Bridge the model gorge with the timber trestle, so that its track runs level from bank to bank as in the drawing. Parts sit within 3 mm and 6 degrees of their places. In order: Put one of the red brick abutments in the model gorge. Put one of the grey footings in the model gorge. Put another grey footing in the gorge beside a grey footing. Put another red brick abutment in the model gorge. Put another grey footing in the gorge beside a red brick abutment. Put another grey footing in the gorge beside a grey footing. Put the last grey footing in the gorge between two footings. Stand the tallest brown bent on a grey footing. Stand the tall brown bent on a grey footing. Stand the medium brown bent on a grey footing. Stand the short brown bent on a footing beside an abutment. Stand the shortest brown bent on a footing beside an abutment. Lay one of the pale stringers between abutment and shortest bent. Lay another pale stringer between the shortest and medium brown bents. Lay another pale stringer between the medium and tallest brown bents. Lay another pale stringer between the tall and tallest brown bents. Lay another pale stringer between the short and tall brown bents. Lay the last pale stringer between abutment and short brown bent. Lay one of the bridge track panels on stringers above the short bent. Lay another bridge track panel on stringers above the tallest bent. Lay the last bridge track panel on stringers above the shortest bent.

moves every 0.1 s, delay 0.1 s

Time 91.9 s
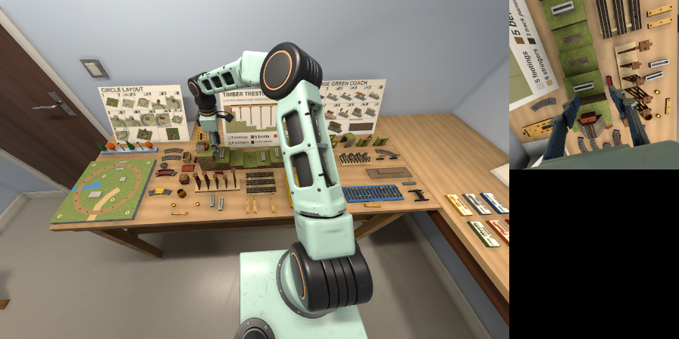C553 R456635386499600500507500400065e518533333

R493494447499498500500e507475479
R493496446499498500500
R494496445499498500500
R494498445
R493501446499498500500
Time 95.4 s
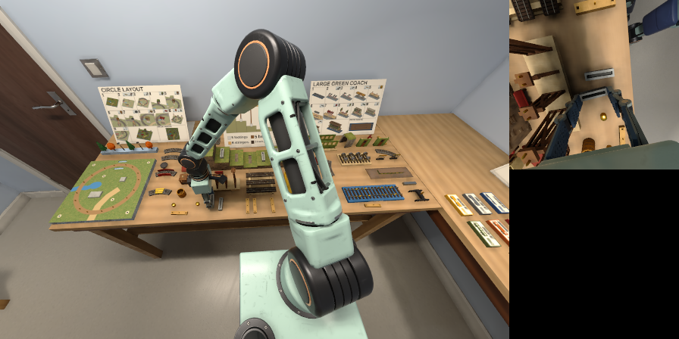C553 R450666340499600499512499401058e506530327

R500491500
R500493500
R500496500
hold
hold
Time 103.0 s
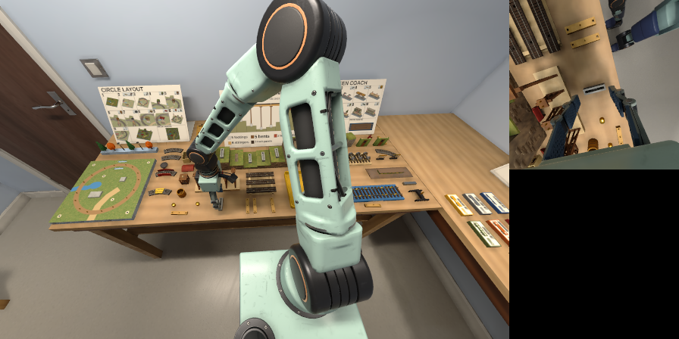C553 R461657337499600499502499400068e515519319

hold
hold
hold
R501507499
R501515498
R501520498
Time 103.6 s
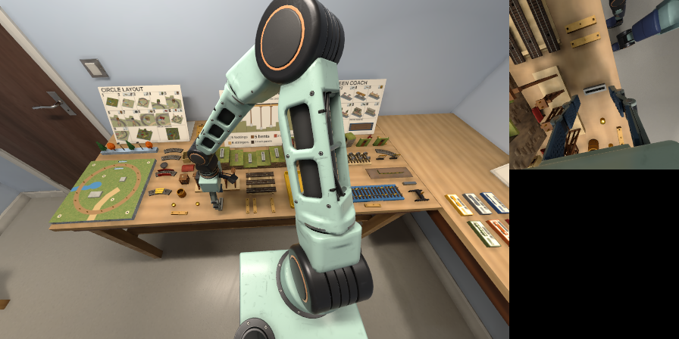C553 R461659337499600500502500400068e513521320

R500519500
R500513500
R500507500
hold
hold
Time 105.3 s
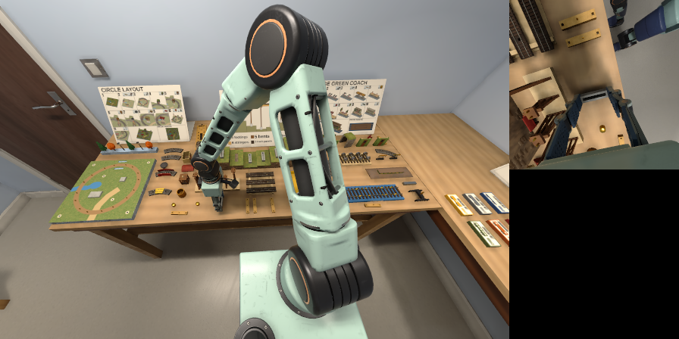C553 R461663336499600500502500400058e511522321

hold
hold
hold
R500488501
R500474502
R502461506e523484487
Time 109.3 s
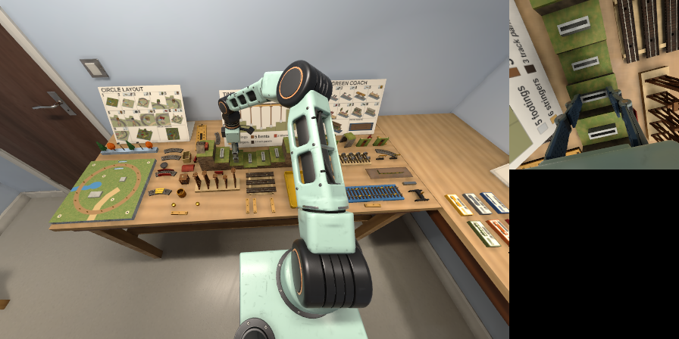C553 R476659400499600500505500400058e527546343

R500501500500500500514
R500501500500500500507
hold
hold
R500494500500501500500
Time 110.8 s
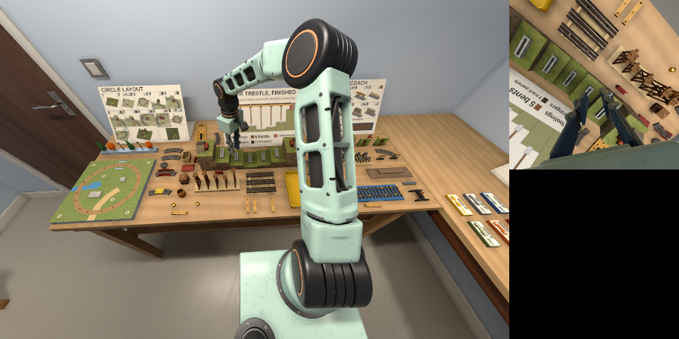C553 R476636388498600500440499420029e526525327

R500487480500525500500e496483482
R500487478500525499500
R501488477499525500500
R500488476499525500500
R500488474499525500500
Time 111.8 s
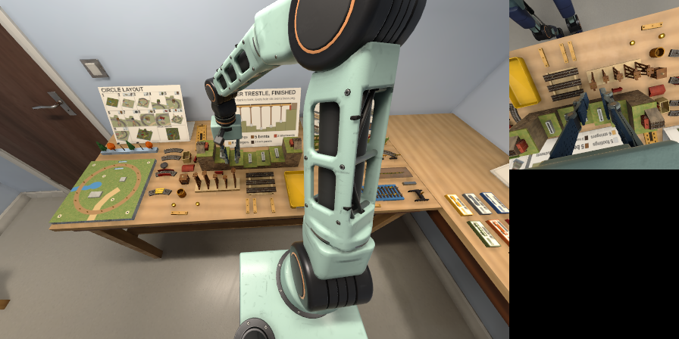C553 R476628363499600500400499494029e522509306

hold
hold
hold
hold
hold
R500506499
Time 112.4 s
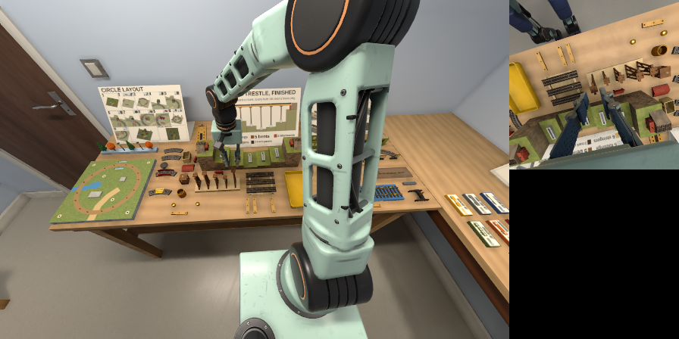C553 R476630363499600500400499495029e522510307

R500512497500499500500
R500516498
R499517499
R500517500
R500514500
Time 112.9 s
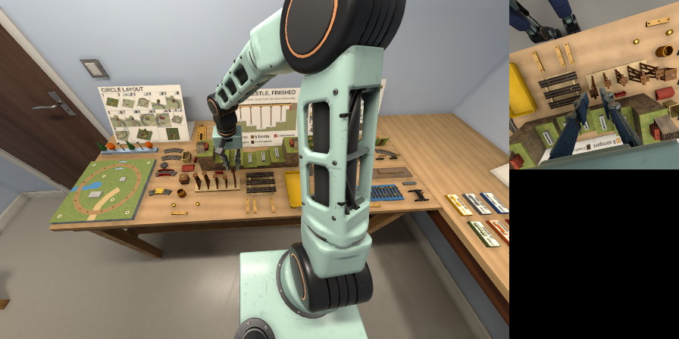C553 R476638362499600500400499494029e520512311

R500509499
R500504500500500500500
hold
hold
R500500500500500500486
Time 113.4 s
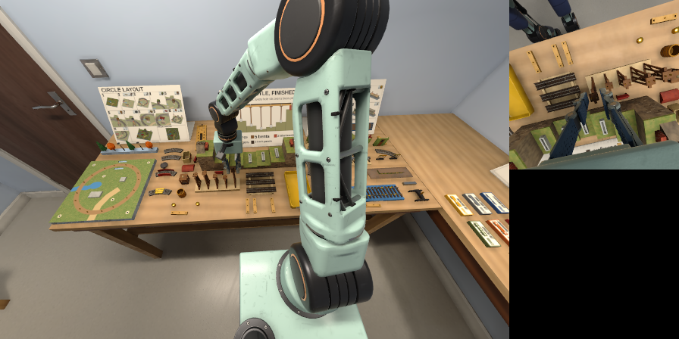C553 R476641362499600499400499494029e520513312

hold
hold
hold
R500499500
R500494500500500500495
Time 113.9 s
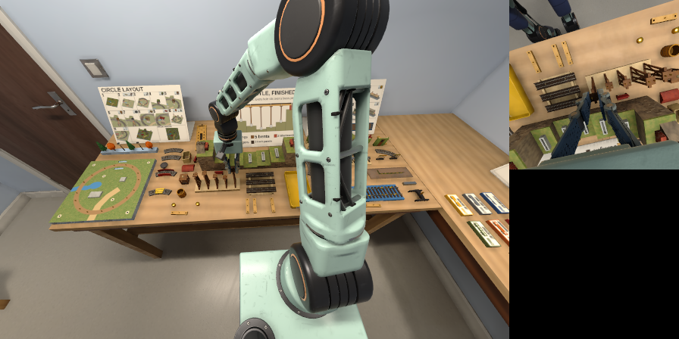C553 R476641362499600499400499494018e520513312

R500489500
R500489500
R500492500
hold
hold
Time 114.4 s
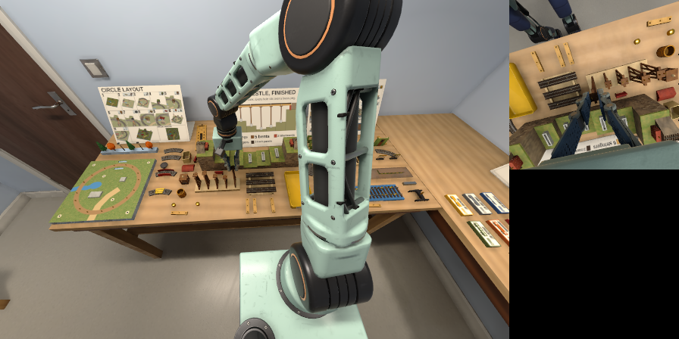C553 R476636362499600499400499494018e521511310

hold
R501490503
R504480509
R510477522
R516481535
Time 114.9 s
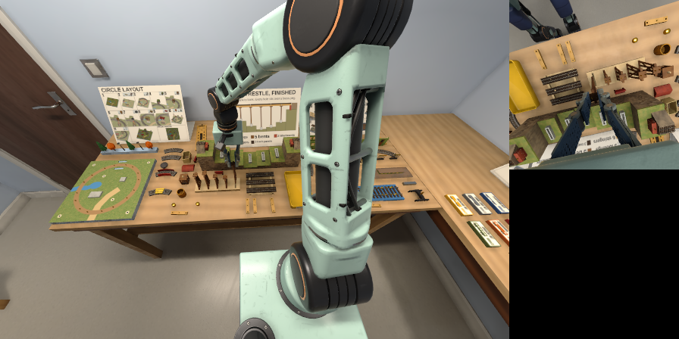C553 R478629367499600500400499494018e522511309

R520489544
R521496547e510516524
R520500547501500500500e509519526
R520503547502500500500e507520525
R518508541
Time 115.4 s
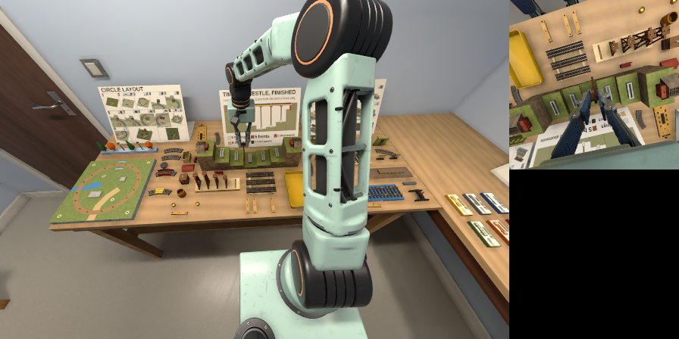C553 R490627394498600499400498494018e527520322

R515513532
R509515519
R503515507
R500509501
hold
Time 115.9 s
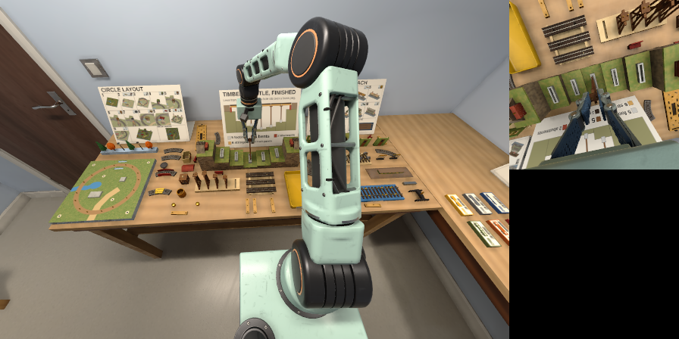C553 R493634402498600500400498494018e528526329

hold
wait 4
R500500499
R499501498
R499502498
R499502499
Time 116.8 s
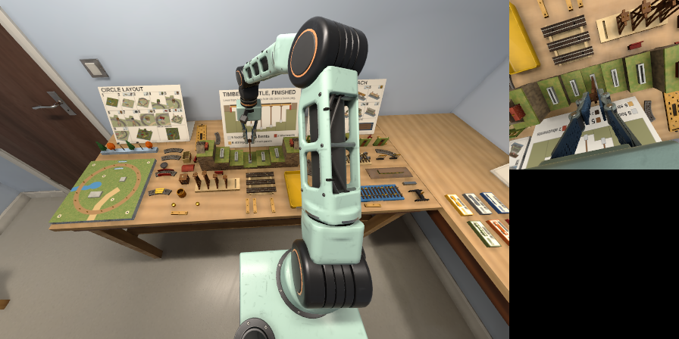C553 R493634401498600500400498495018e528526328

R500503500
R500505500
R500506500
R500505500
R500505499
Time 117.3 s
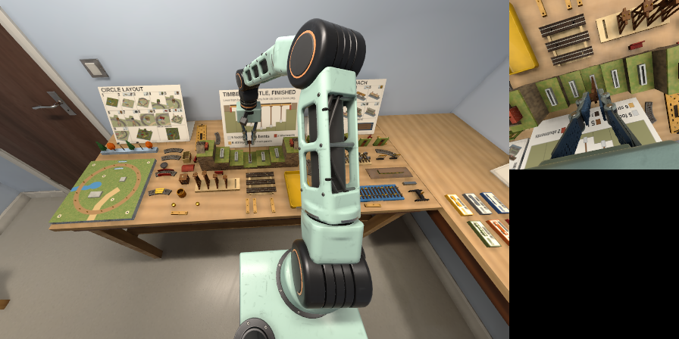C553 R493636401498600500400498495018e527527329

R500506499
R500504500
hold
hold
R500502500500500500514
R500501500500500500504
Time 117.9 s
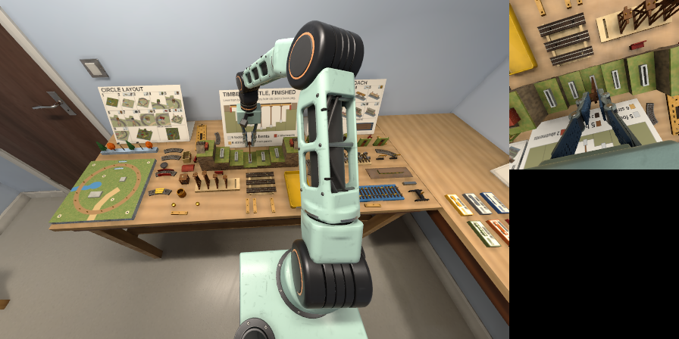C553 R493638401498600500400498495018e527528330

R500501500
hold
R500497500
R500487500
R497478498
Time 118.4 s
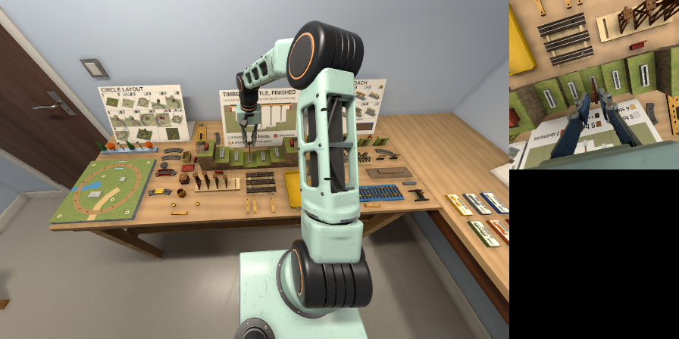C553 R493637400498600500400498495022e527527329

R486475489
R473478479500500500507
R464484471
R461491468
R461496468
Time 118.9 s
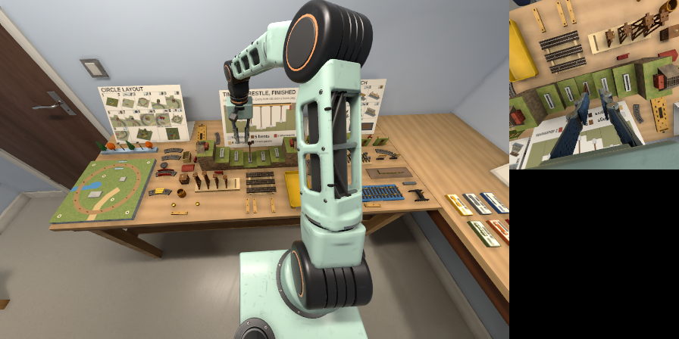C553 R480626391498600501400498494029e522519321

R460497468
R459498467
R460500467
R460502467
R460503468e485500495
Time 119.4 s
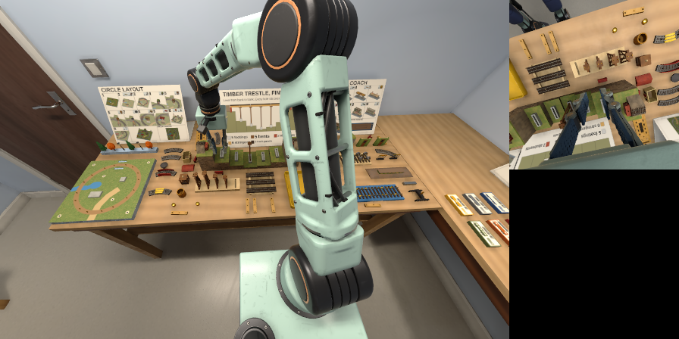C553 R458625372499600501400499494029e512516314

R465507472
R473512478
R485515488
R495514496
R501508499
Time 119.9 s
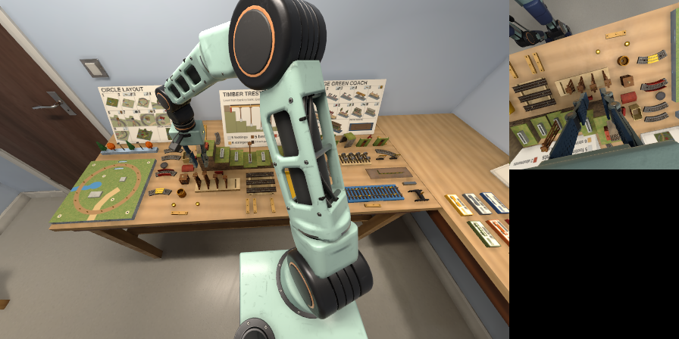C553 R444631361499600500400499494029e506518314

R501503500
hold
hold
hold
R500501500
R500506499
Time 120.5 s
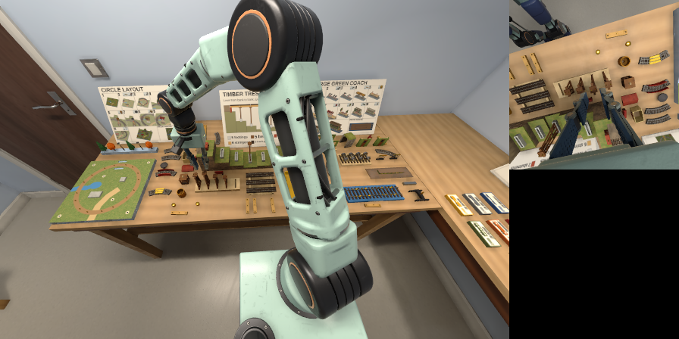C553 R444632361498600500400498494029e506518314

R501512499
R501516499
R500518500
R500517500
R500514500
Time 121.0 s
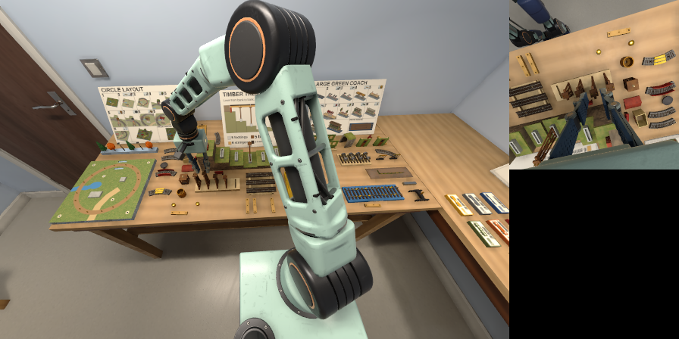C553 R444640360499600500400499495029e504521317

R500509500
R500505500
hold
hold
R500500500500500500485
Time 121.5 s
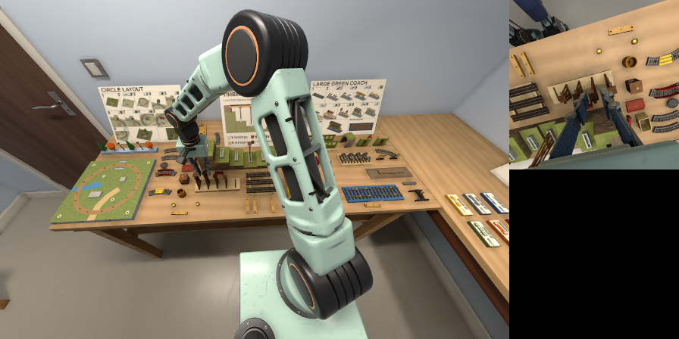C553 R444643360498600500400498494029e503522318

hold
hold
hold
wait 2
R500499500500500500495
R500494500
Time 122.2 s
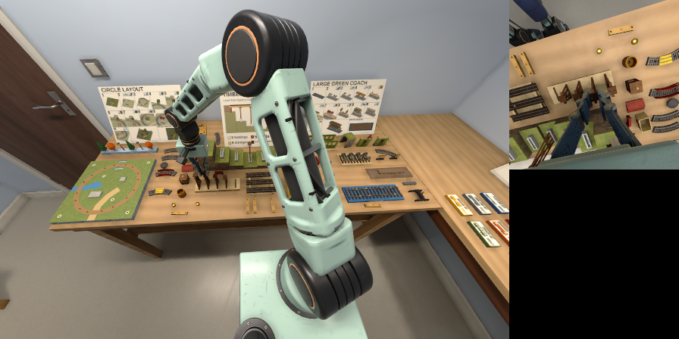C553 R444643360499600500400499494018e503522318

R500489500
R500489500
R500492501
hold
R500499500
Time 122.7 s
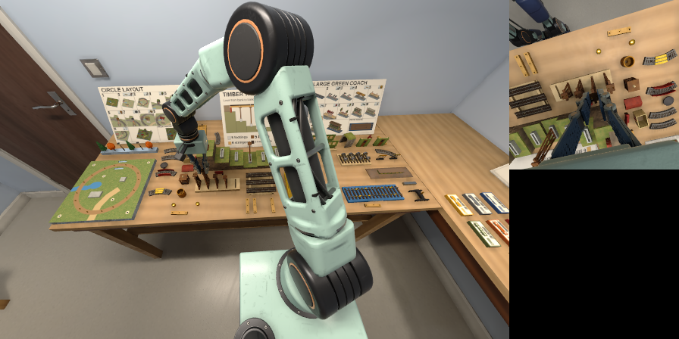C553 R444639361498600500400498494018e504520316

hold
hold
R500489500
R502476501
R505462503
R510454506499500500500
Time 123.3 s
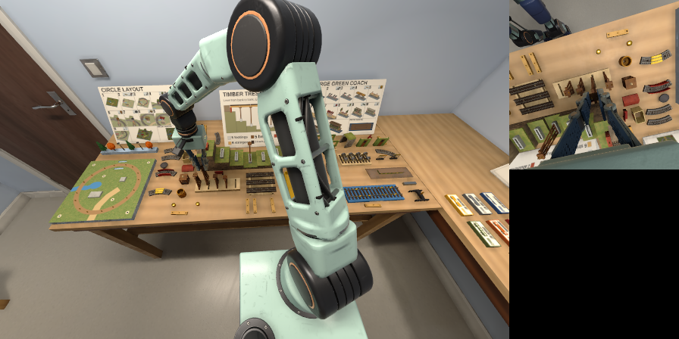C553 R446629361498600500400498494018e507517313

R516453510
R523457514
R529463519
R535469523500500500500
R540476525
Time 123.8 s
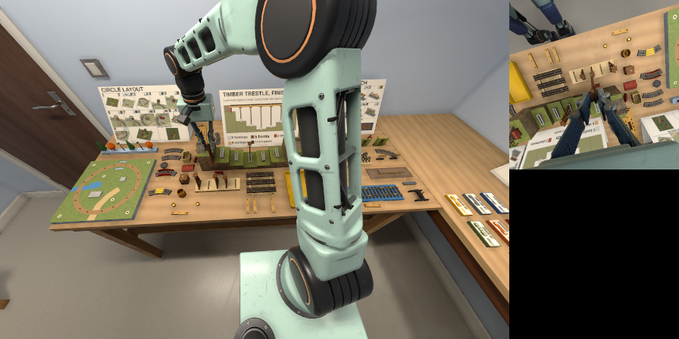C553 R459607370498600500400498494018e516511307

R543482527
R543488527e518501505
R543491528
R544494528
R544498528
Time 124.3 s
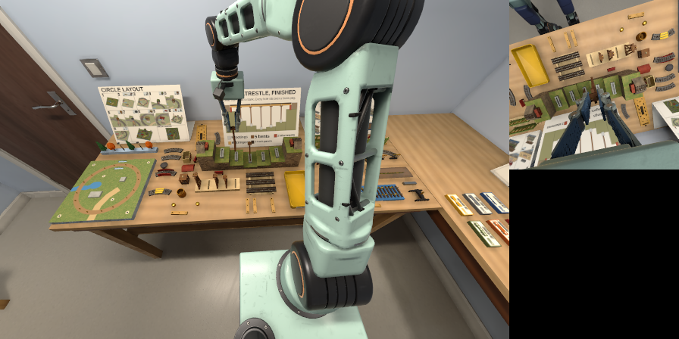C553 R483600385498600500400498494018e526511310

R544504527
R543511527
R539522525
R533533521501500500500
R525542515
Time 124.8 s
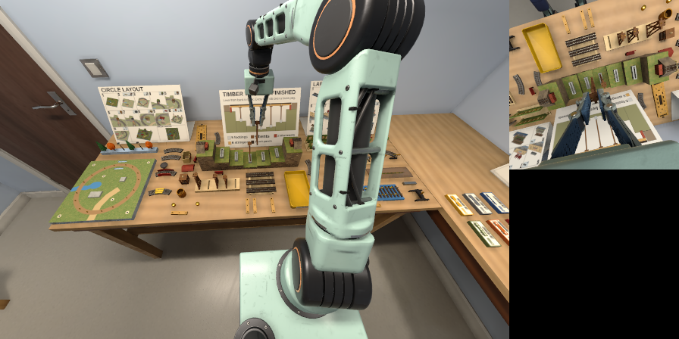C553 R505609399497600500400497494018e533516318

R517547510
R509545506
R504540502
R501530500
R500520500
